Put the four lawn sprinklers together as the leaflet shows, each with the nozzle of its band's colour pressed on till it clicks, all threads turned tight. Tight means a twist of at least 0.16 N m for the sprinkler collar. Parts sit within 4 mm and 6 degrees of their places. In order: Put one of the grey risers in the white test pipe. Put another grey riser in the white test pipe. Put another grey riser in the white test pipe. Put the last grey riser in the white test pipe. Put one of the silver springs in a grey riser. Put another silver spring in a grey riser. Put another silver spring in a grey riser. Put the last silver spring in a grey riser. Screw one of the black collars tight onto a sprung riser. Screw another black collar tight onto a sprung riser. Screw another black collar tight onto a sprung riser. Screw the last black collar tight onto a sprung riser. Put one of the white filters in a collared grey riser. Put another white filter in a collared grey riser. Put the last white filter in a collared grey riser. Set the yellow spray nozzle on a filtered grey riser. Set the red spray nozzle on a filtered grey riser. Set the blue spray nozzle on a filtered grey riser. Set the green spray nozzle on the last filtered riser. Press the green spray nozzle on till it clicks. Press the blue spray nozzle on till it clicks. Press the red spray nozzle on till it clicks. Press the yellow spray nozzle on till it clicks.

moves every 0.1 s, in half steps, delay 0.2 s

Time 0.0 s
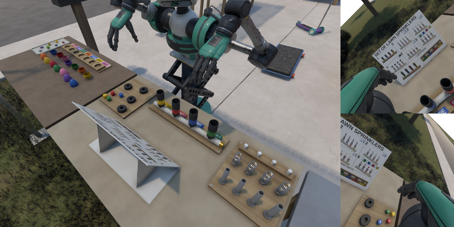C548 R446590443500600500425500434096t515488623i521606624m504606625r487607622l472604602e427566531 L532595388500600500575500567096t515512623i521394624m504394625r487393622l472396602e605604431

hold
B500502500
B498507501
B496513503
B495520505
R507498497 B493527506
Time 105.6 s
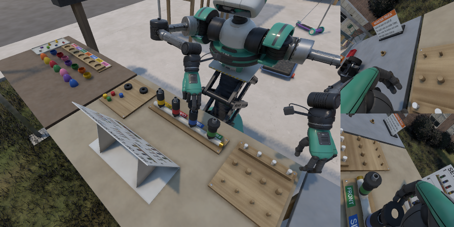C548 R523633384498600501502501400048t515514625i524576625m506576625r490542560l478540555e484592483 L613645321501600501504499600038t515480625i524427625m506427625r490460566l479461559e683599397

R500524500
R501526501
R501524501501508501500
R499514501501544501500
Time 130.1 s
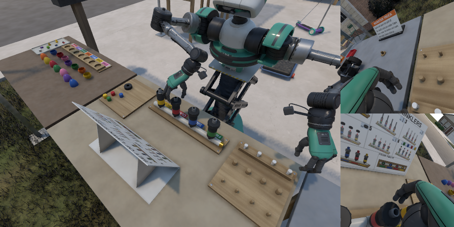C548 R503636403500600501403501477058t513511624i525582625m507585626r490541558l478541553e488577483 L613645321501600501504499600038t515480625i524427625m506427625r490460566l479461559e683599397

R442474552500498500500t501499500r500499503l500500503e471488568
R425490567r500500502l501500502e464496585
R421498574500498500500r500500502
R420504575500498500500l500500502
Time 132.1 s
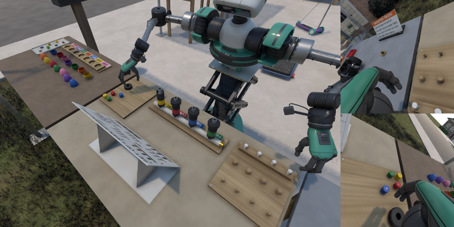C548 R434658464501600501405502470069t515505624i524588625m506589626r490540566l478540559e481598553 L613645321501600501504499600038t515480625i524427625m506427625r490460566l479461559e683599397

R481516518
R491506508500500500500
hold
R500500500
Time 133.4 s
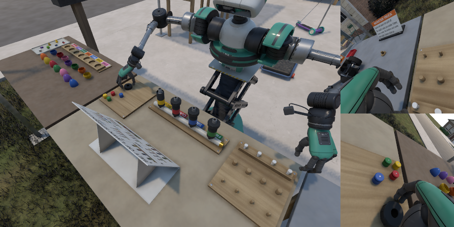C548 R427671470500600501405501469056t515511624i524582625m506582626r490540566l478540559e481601554 L613645321501600501504499600038t515480625i524427625m506427625r490460566l479461559e683599397

Rt500504500i500495500m500494500
Rt500504500i500495500m500494500
Rt500499500i500495500m500500499
R500496500t500504500i500499500m500498499r500501499
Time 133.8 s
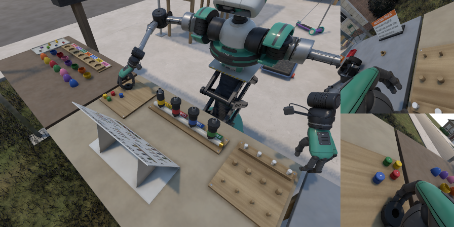C548 R427671470500600501405501469048t515513625i524576626m506577626r490540566l478540559e481601554 L613645321501600501504499600038t515480625i524427625m506427625r490460566l479461559e683599397

R500484500t500506500m500498499r500500497l501500498
R503468497499498501500t501508499m500497499
R522448482499490501500i499498499m500496499r500500497l501500497
R544434462500480500500r500500497
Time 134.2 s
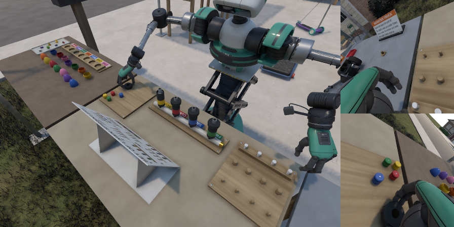C548 R427668470500600501405500469048t515514625i524577626m506577625r490540564l479540558e482601555 L613645321501600501504499600038t515480625i524427625m506427625r490460566l479461559e683599397

R560430444500472500500t500505500i499497500l500500498
R570434435501466499500i500497500r500501498l500501498e491480487
R575438433501466499500e489476480
R576438432500466500500e488474476
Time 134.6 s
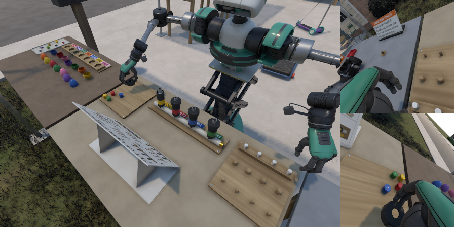C548 R439655460500600501412500452048t515513624i524576625m506576625r490540561l479540555e481598554 L613645321501600501504499600038t515480625i524427625m506427625r490460566l479461559e683599397

R576440432500466500500
R576440432499464499500
R575440430499464499500
R575442430499464499500
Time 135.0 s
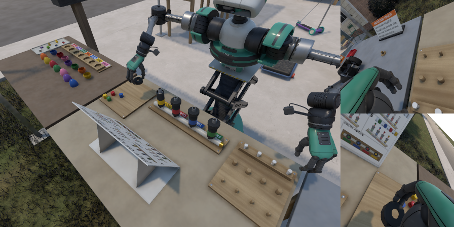C548 R454642446499600501427500432048t515513625i524576625m506576625r490541560l479541554e479593547 L613645321501600501504499600038t515480625i524427625m506427625r490460566l479461559e683599397

R576444429500466500500
R579450429500466500500e491462443
R579470429499466499500e492466442
R575494433499470499500e494476440
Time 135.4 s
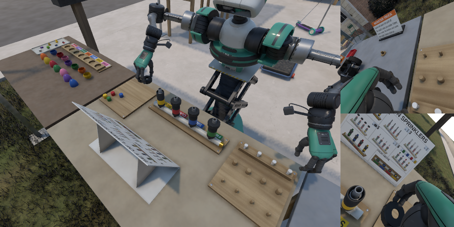C548 R470631432499600501446500416048t515513625i524576625m506576625r490541560l479541554e476586537 L613645321501600501504499600038t515480625i524427625m506427625r490460566l479461559e683599396

R557508450499476499500
R538512467500484500500
R518506484
hold
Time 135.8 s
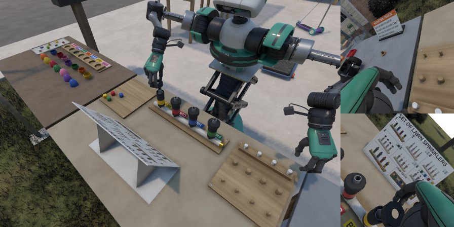C548 R483631421499600501462500408048t515513625i524576625m506576625r490541560l479541554e476583527 L613645321501600501504499600038t515480625i524427625m506427625r490460566l479461559e683599396

R500500500499500499500
hold
R499500501
L500504500t500496500i500502500m500503500
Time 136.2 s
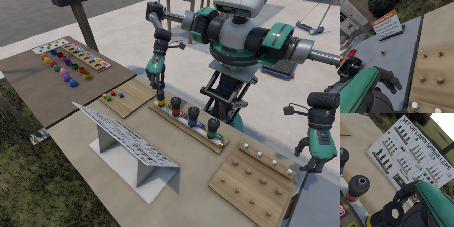C548 R483632420500600500463500407048t515513625i524576625m506576625r490541560l479541554e475583526 L613645321501600501504499600038t515480625i524427625m506427625r490460566l479461559e683599397

R499504501 L500522500t500496499i500501500m500501499
R499512499501500501500 L500544500t500494499i499502500m500502499r500499498l500500498
R499524499 L500556500t500499500i500499500m501500500r499500500l500501500
R500532500 L500554500t500496500i500501500m500502500r500500499l500500499
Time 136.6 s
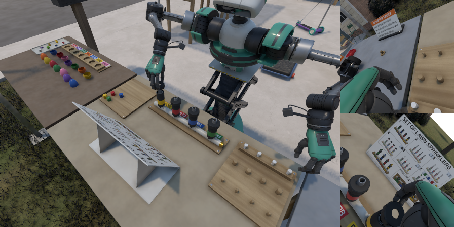C548 R483633420499600501463500407048t515513625i524576625m506576625r490541560l479541554e475584526 L613649321501600501504499600033t515476624i524428625m506429625r490460565l479461559e683599396

R500538500 L500540500i500501500m500502500r500500498l500499498
R499534501500508500500 L501526501t500501500i500500501m500499500r500500501l500500501
R499522501500544500500 Li500501500m500499500
R501508501500582500500 Ll500500502
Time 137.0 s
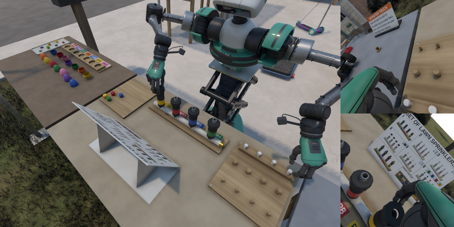C548 R483640420499600501461501408048t515513625i524576625m506576625r490541560l479541554e475586525 L613658321501600501504499600029t515473624i524428625m506430625r490460564l479460558e683600396

R501500499500604500500t499506499m500498500r500501499e507468425
R500498500499604501500 Lt500501500
R500498500500568503500
R500498500501528501500t503506500m500497500
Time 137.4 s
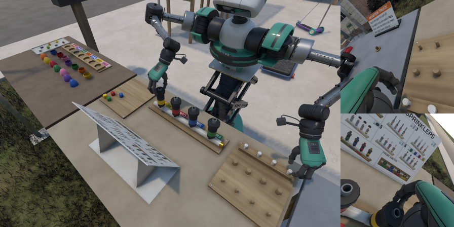C548 R483641420500600501414501449048t513513624i524576625m506576625r490541560l479541554e476581513 L613658321501600501504499600032t515476624i524429625m506429625r490460566l478461560e683599396

R500498500500506500500
hold
L500500500
Rt502505500i500499500m500498500
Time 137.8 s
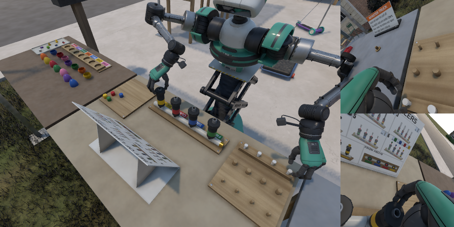C548 R483641420500600501408500461048t514513624i524576625m506576626r490542560l479541554e477581509 L613658321501600501504499600032t515477624i524429625m506429625r490460566l478461560e683599396

R500502500t501502500m500499500
R499504501t500499500i500501500m500501500
R496504501t500499500
R494504500t500498500i500503500m500502500
R490502495t500498500i500503500m500503500
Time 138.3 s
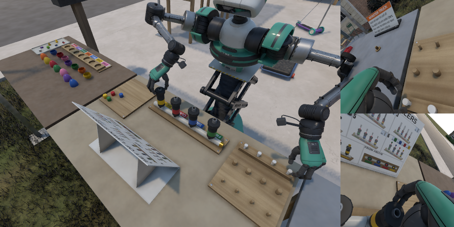C548 R482641420500600501408500460050t514511624i524576625m506577626r490542560l479541554e476581509 L613658321501600501504499600032t515477624i524429625m506429625r490460566l478461560e683599396

R486500491t500495500i500508500m500508500r500500501l500500501
R483500470500496500500t501496500m500508500r500500502l500499502
R481502450500490500500t502499500r500500503l500498503
R467502446499486501500t504505501r499500503l500498503
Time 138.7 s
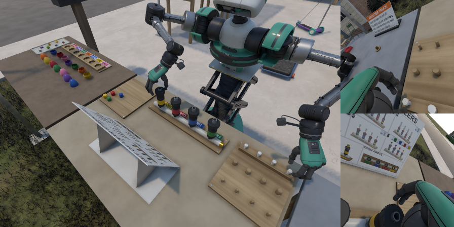C548 R480641418500600502409500460068t512500624i524583625m506584626r490541561l479540555e477581508 L613658321501600501504499600032t515477624i524429625m506429625r490460566l478461560e683599396

R449502463499486501500t501510501
R442504497500488500500t497512500r500500502l501500502
R448504529500488500500t492512500r500500502
R471504551499486501500t489507500
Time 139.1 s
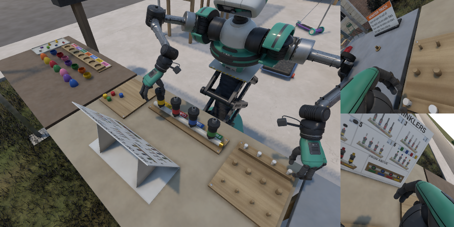C548 R473642409500600501413501452066t526504624i524585625m506586626r490541564l478539558e477583505 L613659320500600501504499600032t515477624i524429625m506429625r490460566l478461560e683599396

R501504559499484501500t487498500r500499501l500500501e491502566
R534504548500484500500t488491500r500499501e498498551
R557504526501484501500t492486500
R562502494501486501500t498485500
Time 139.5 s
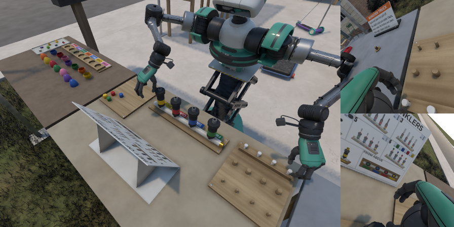C548 R470642420500600501417500444051t511519624i524585625m506586626r490541565l479539560e475583517 L612658321501600501504499600032t515477624i524429625m506429625r490460566l478461560e682599396

R555502465500486500500t504487500
R530502444500486497500t509493501
R502502438499488499500t512500501
R469502449499488501500t512506501
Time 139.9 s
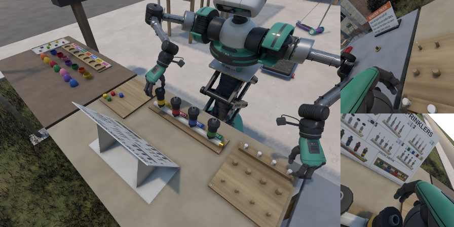C548 R481643415500600502423501436074t506496623i524585625m506586626r490540566l479539560e476583512 L613658321501600501504499600032t515477624i524429625m506429625r490460566l478461560e683599396

R447504470499488501500t504511501
R442504502500488500500t497511501
R451504532500486500500t493510501
R475504556501484501500t486506500
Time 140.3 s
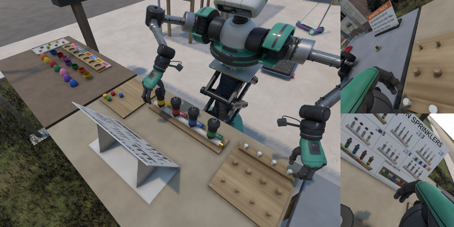C548 R475642407500600501429501430066t530504624i524585625m506586626r490540566l479539560e476584508 L613659320501600501503499600032t515477624i524429625m506429625r490460566l478461560e683599396

R505506564500484500500t484495500
R539506551500484500500t486486500e498502551
R563506526500486500500t493480500e501496524
R568504488500486500500t500483500e502492485
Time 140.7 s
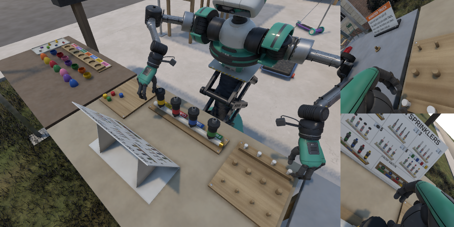C548 R472643418500600501436501424052t510518623i524585625m506586626r490540566l479539560e474586520 L612658321501600501504499600032t515477624i524429625m506429625r490460566l478461560e682599396

R557502458500486500500t505489500
R530502439500486500500t508496501
R500502429500486500500t509502501
R461502441500488500500t505507501
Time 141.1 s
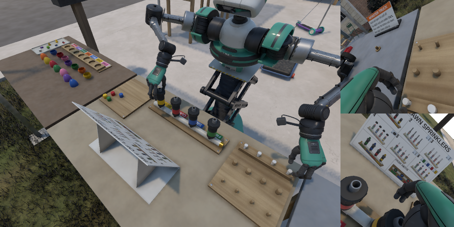C548 R484643413500600501444501417075t511495623i524585625m506586626r490540566l479539560e475584514 L613658321501600501504499600032t515477624i524429625m506429625r490460566l478461560e683599396

R435502465499488501500t500509501
R427502510499486501500t496509500
R439502552499486501500t491508500
R476500577497486500500t489501499
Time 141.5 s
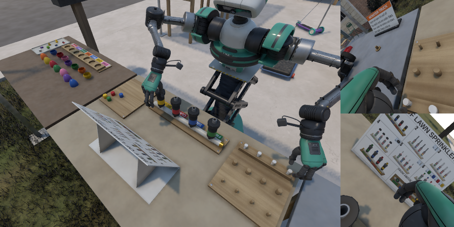C548 R475643404500600502451501413063t523507625i524585625m506586626r490540566l479539560e475586510 L613659320501600501504499600032t515477624i524429625m506429625r490460566l478461560e683599396

R518500581499486499500t491496500
R560494559500486500500t495495500e502500561
R580492532501486501500t501498500e503492530
R559494513t503500500e503492509
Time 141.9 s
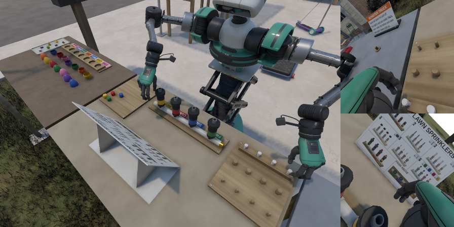C548 R476643419500600500459500409062t511508624i524585625m506586626r490540566l479539560e474588525 L613658321501600501504499600032t515477624i524429625m506429625r490460566l478461560e682599396

hold
Rt502501500
hold
hold
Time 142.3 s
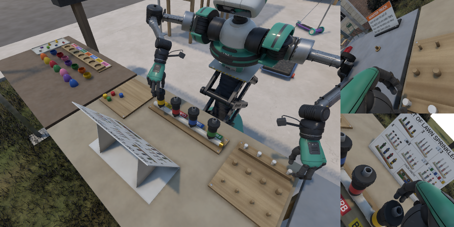C548 R483643421499600501463501407062t514508624i524585625m506586626r490540566l479539560e475587526 L613658321501600501504499600032t515477624i524429625m506429625r490460566l478461560e683599396

hold
Rt500506500i500495500m500495499
hold
Ri500495500m500495500
Rt500504500i500495500m500495500
